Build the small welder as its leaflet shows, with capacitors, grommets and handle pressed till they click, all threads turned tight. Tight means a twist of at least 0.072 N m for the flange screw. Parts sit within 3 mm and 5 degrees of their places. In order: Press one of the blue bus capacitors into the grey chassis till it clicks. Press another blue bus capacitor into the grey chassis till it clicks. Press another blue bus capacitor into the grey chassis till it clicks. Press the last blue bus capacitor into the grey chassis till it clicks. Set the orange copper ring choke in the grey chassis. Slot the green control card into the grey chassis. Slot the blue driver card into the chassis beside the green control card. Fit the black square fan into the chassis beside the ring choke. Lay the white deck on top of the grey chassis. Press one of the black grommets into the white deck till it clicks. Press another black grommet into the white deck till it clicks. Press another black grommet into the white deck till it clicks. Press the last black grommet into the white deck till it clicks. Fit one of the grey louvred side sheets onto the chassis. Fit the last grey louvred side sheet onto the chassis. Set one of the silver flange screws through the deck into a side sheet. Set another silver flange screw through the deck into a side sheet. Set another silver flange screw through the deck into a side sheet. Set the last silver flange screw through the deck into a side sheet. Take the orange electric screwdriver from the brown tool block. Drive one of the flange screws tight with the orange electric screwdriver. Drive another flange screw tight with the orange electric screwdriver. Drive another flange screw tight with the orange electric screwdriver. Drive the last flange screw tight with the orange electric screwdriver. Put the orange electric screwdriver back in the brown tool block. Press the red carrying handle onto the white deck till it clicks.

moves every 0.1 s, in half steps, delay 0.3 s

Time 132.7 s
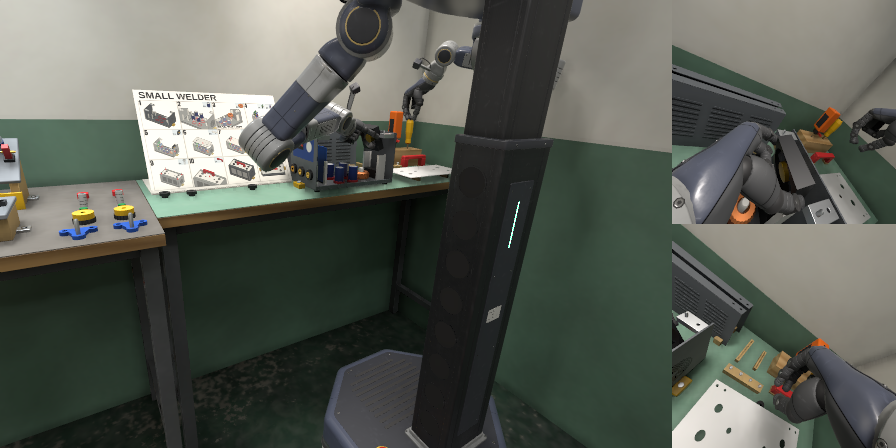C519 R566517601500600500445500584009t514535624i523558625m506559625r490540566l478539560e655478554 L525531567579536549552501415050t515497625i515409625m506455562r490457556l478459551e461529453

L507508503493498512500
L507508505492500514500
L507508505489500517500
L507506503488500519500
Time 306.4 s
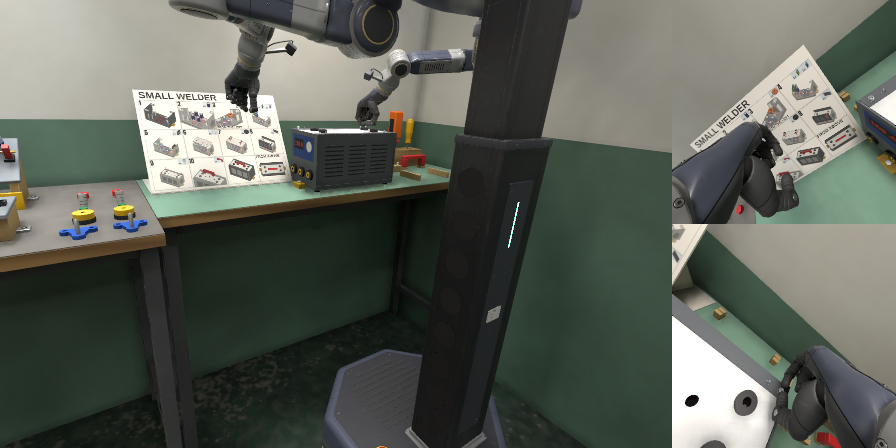C519 R524527587500600500438500579004t518532606i519556608m507545565r490542557l479541552e619468578 L436517517500600500555500417016t517475606i517431607m507457574r490459566l479461560e442462416

Rm499500505r500500505l501498505
Rm500500503
Rm500500502r500500502l501499503
Rr500500502
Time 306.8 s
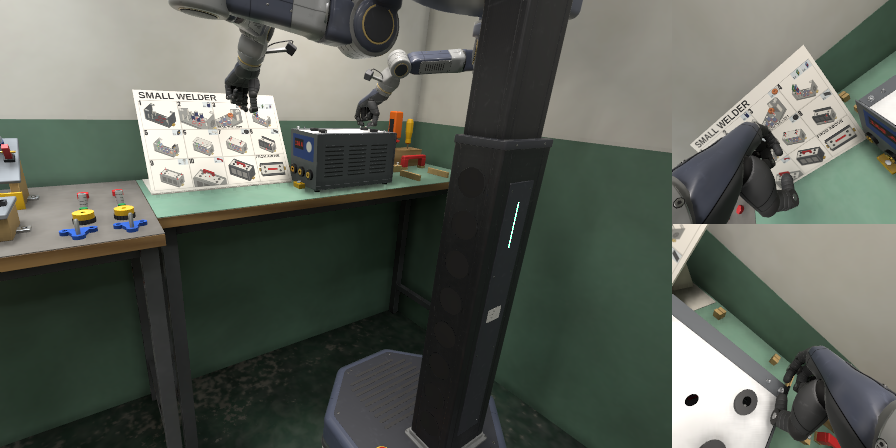C519 R524528587500600500438500579009t518530606i518563608m506543572r490540564l479540557e619468578 L436517517500600500555500417016t517475606i517431607m507457574r490459566l479461560e442462416

Rl500500501
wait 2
R504482500e503486499
R510470506i500501500e510476496
R533500526
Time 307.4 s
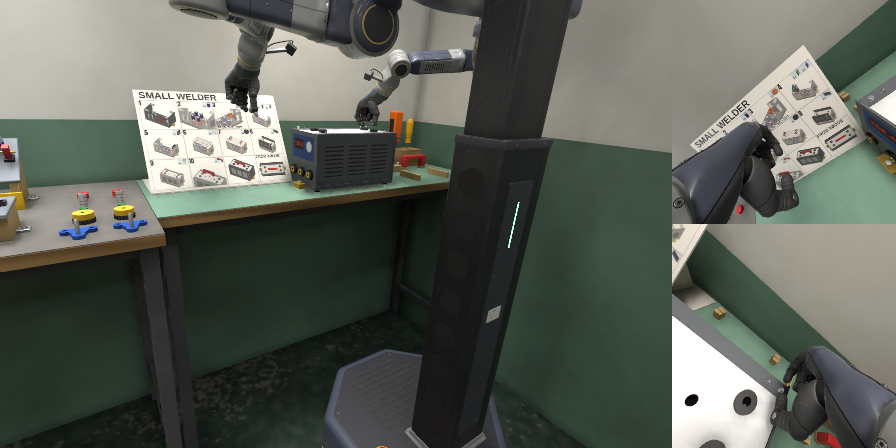C519 R524527587500600500438500579009t518530606i518563608m506543574r490540566l479539559e619468578 L436517517500600500555500417016t517475606i517431607m507457574r490459566l479461560e442462416

R553540545
R565560552e561534477
R567562553e556526473
R565560554
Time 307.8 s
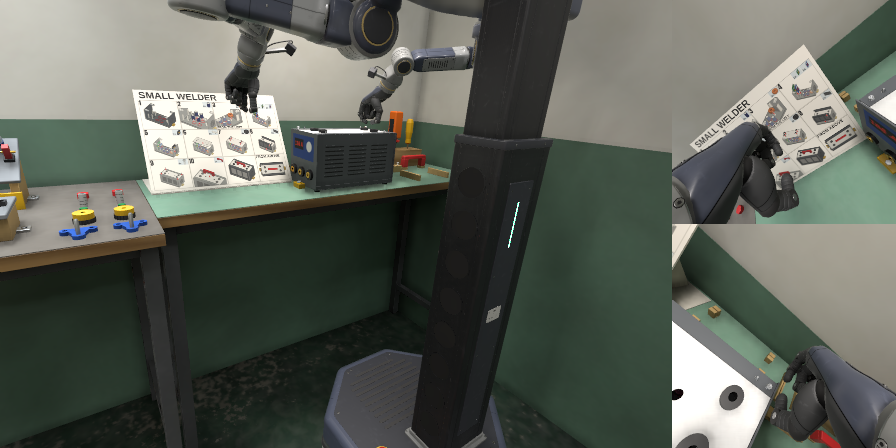C519 R530528592500600500438500579009t518530606i518564608m506543574r490540566l479539559e626468576 L436517517500600500555500417016t517475606i517431607m507457574r490459566l479461560e442463416

R563560553
R563560551e536524476
R561560548
R542560534
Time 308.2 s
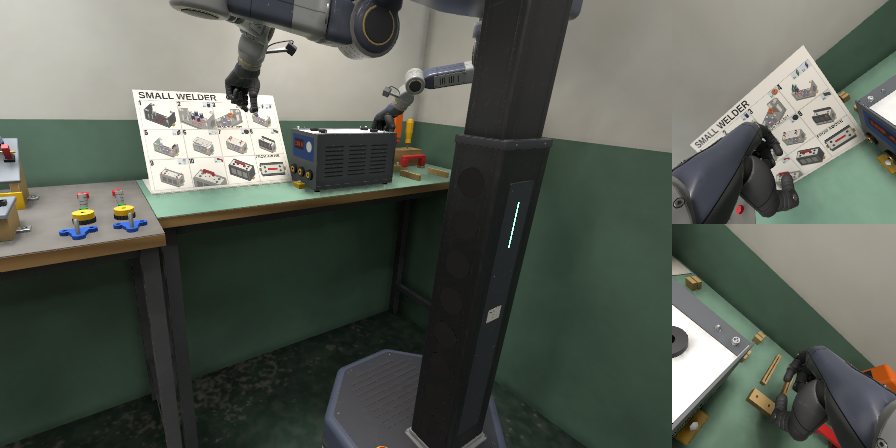C519 R546544606500600500438500579009t518530606i518564608m506543574r490540566l479539559e638475569 L436517517500600500555500417016t517475606i517431607m507457574r490459566l479461560e442463416

R519560516
R507546505
R503526499
R501510496
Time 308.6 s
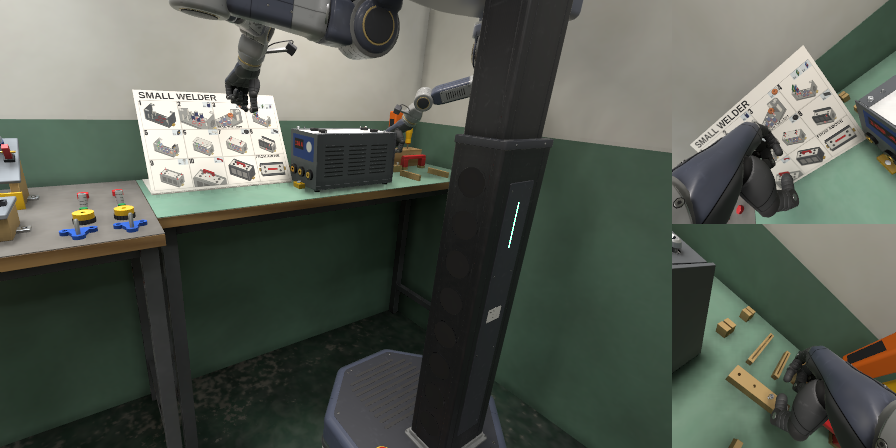C519 R554556613500600500438500579009t518530606i518564608m506543574r490540566l479539559e641481566 L436517517500600500555500417016t517475606i517431607m507457574r490459566l479461560e442463416

R501502498
hold
hold
hold
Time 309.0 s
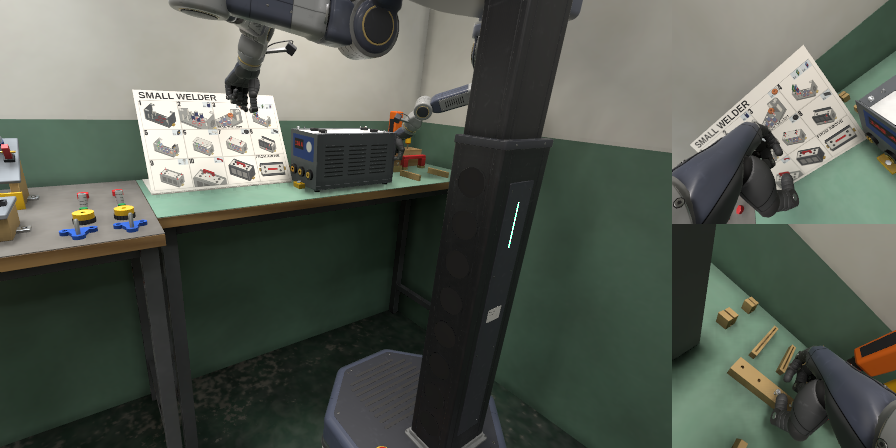C519 R554560613500600500438500579009t518530606i518564608m506543574r490540566l479539559e641484566 L436517517500600500555500417016t517475606i517431607m507457574r490459566l479461560e442463416

R502504501e494498504
R501508503e494498504
R501510503
R503510499
R501508498
R501508498
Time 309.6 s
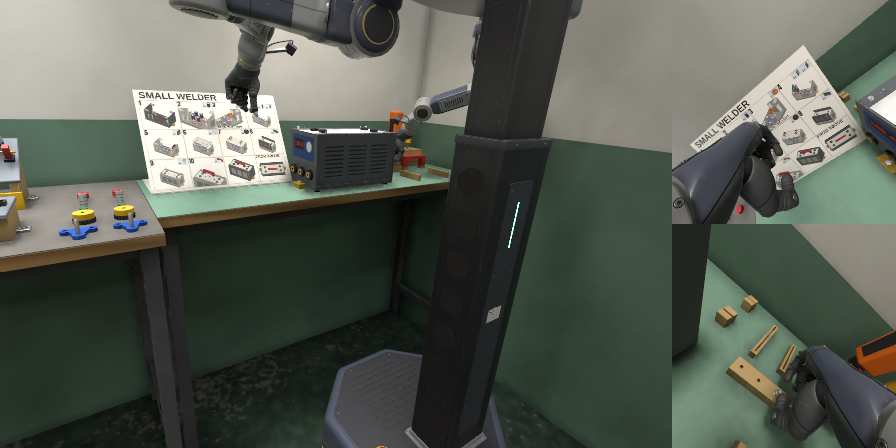C519 R554562613500600500438500579009t518530606i518564608m506543574r490540566l479539559e640484566 L436517517500600500555500417016t517475606i517431607m507457574r490459566l479461560e442462416

hold
hold
Rt500504500i500496500
Rt500505500i500495500
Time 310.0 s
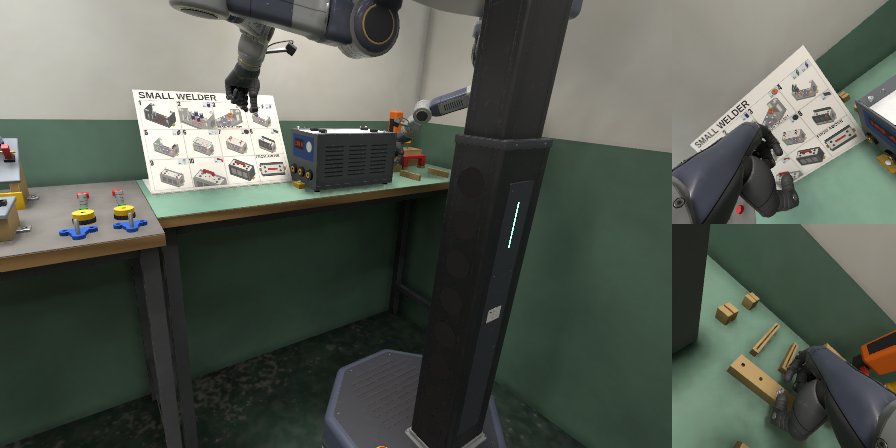C519 R554564613500600500438500579009t518530606i518564608m506543574r490540566l479539559e640486566 L436517517500600500555500417016t517475606i517431607m507457574r490459566l479461560e442462416

Ri500495500
Ri500495500
Ri501495500
Rt500501500i501495500
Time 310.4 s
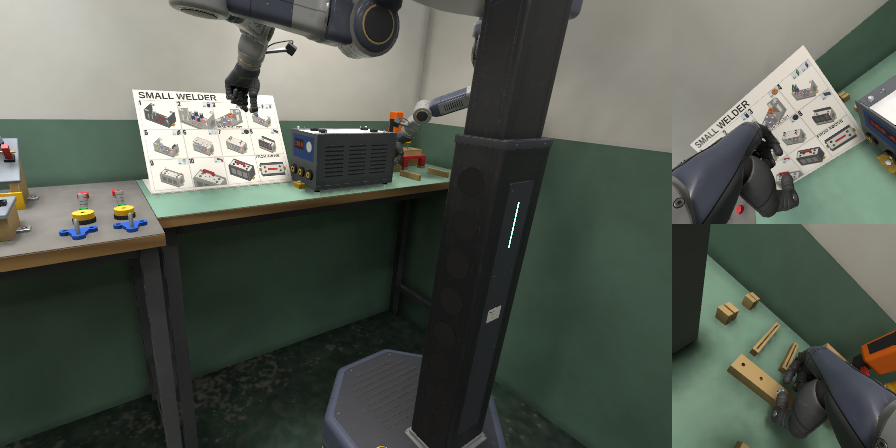C519 R554563613500600500438500579003t518534606i518560608m506543574r490540566l479539559e640486566 L436517517500600500555500417016t517475606i517431607m507457574r490459566l479461560e442462416

Rt500502500i501495499
Rt499503500i500495499
Rt500499500i500499500
Rt500501498i500497498m500500499r500500498l500500499
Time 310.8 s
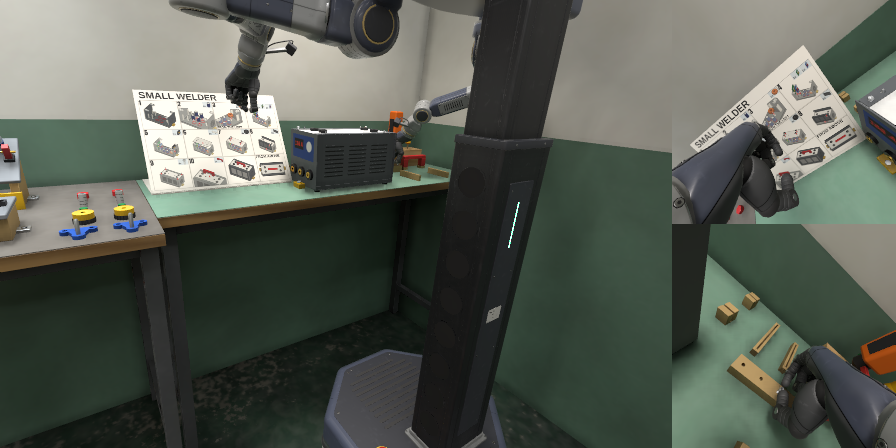C519 R554563613500600500438500579000t518536606i519555608m506543574r490540566l479539559e640485566 L436517517500600500555500417016t517475606i517431607m507457574r490459566l479461560e442462416

Rt501503497i501496497m500500497r500500497l500500497
Rt501504498i501496498l501500497
Rm500500497r500500497
R501494498t500504499m500500497r500500497l501501498
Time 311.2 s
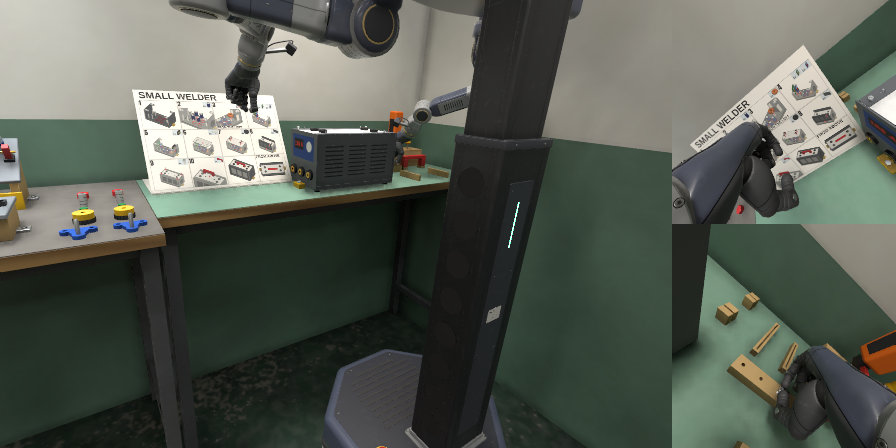C519 R554563613500600500438500579000t518535606i519554608m506543573r490540565l478539558e640485566 L436517517500600500555500417016t517475606i517431607m507457574r490459566l479461560e442462416

R501490498m500500497l500500498
R503488499m500500497r500500497l500500498
R503488499m500500497l500500498
R501484498
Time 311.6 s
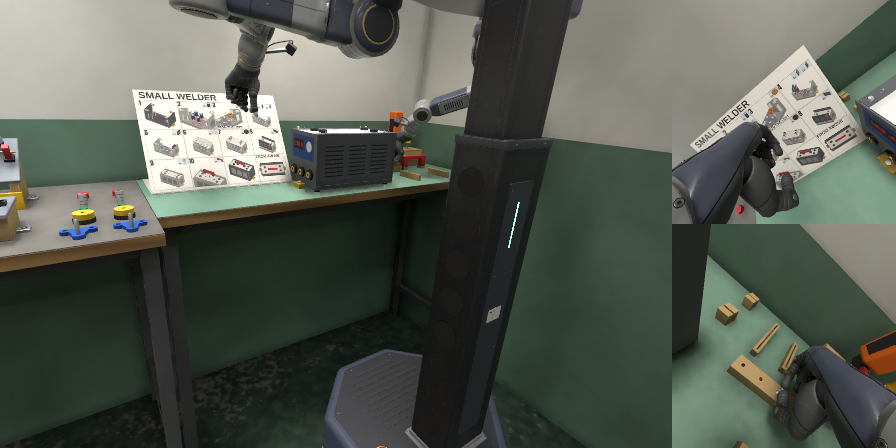C519 R554562613500600500438500579000t518535606i519554608m506543569r490540561l479540555e640485566 L436517517500600500555500417016t517475606i517431607m507457574r490459566l479461560e442462416

R501476498t500504498m500501498r500501498l500501498
R501452498
R501428498e505450504
R501410498m500500499r500501499e505434504
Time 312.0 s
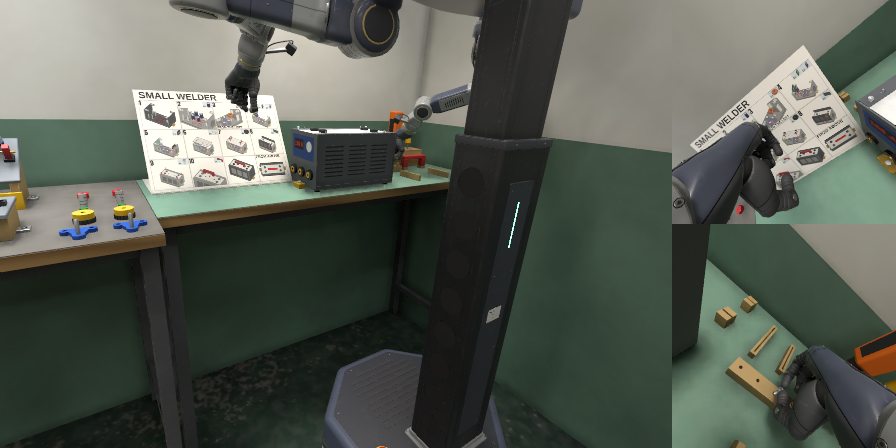C519 R554558613500600500438500579000t518535606i519554608m506544565r490540559l478540553e641483566 L436517517500600500555500417016t517475606i517431607m507457574r490459566l479461560e442462416

R497400497e506436502
R488402482e500440500
R478410468e493444501
R463432448e484462509
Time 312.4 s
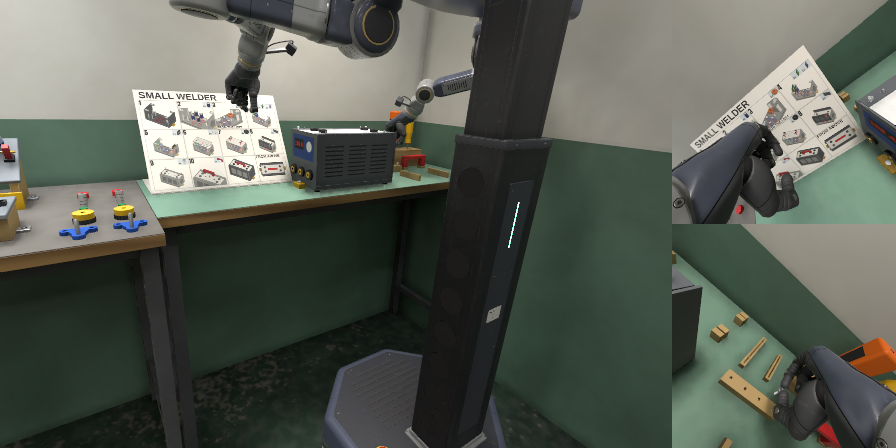C519 R554540613500600500438500579000t518535606i519554608m506544565r490541558l478541552e643470566 L436517517500600500555500417016t517475606i517431607m507457574r490459566l479461560e442462416

R447454429e469474518
R441474422e457480526
R439488420e447488530
R438492417e439494534
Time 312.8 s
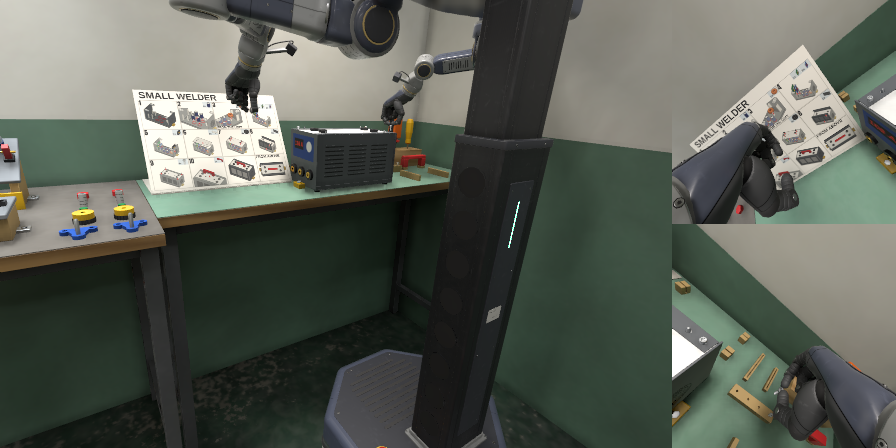C519 R544524600500600500438500579000t518535606i519554608m506544564r490541557l478541552e640461568 L436517517500600500555500417016t517475606i517431607m507457574r490459566l479461560e442462416

R439492415e430496535
R438492417e422494533
R440494418e413496530
R440494418e400500524
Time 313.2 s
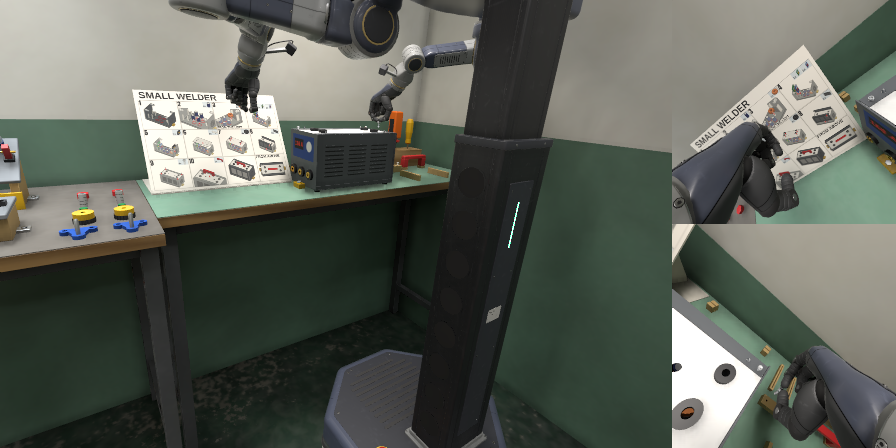C519 R532523584500600500438500579000t518535606i519554608m506544564r490541557l478541552e626459575 L436517517500600500555500417016t517475606i517431607m507457574r490459566l479461560e442462416

R438492417e393498520
R439492415e387494509
R440492418e388498500
R440492418e387500491
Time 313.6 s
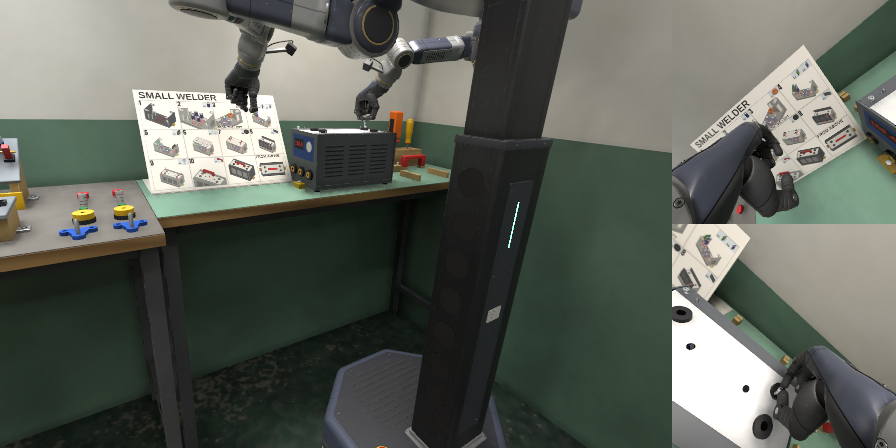C519 R518521566500600500438500579000t518535606i519554608m506544564r490541558l478541552e605458580 L436517517500600500555500417016t517475606i517431607m507457574r490459566l479461560e442462416

R440492418e387500481
R440492418e389500471
R440492418e396500465
R440492418e398506455
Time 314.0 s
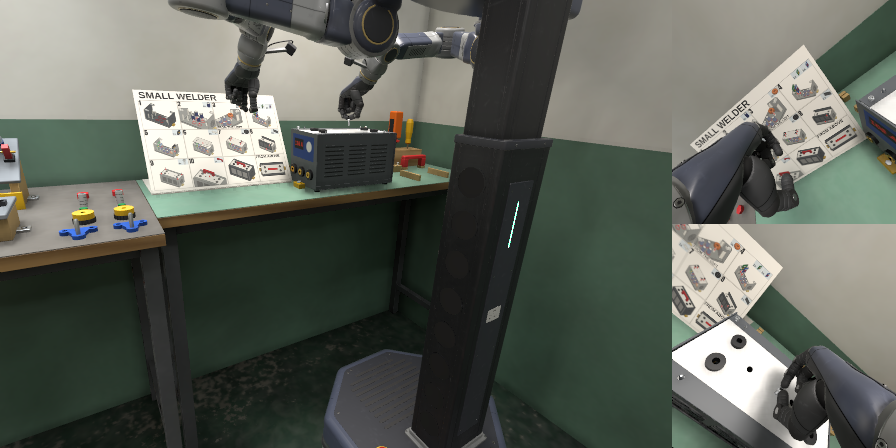C519 R504520548500600500439500579000t518535606i519554608m506544564r490541558l478541552e579457578 L436517517500600500555500417016t517475606i517431607m507457574r490459566l479461560e442462416

R444494419e406508449
R454498432e426504453
R466504450
R483508474
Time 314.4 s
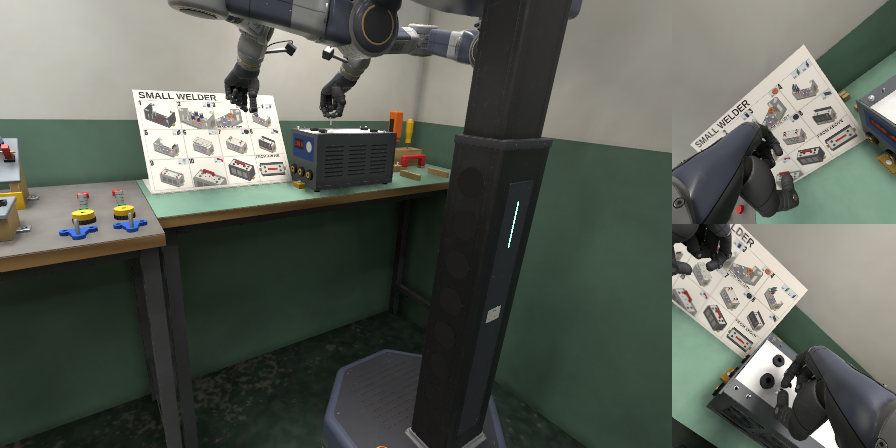C519 R490518530500600500438500579000t518535606i519554608m506544564r490541558l478541552e557458569 L436517517500600500555500417016t517475606i517431607m507457574r490459566l479461560e442462416

R497510492
R503508499
R503504499
hold
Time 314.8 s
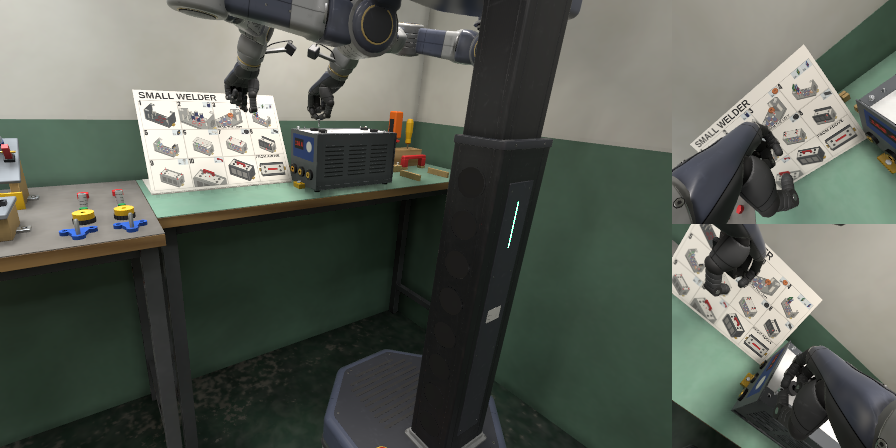C519 R485520523500600500438500579000t518535606i519554608m506544564r490541558l478541552e549459564 L436517517500600500555500417016t517475606i517431607m507457574r490459566l479461560e442462416

R503500499
Rt501505498r499501500
hold
hold
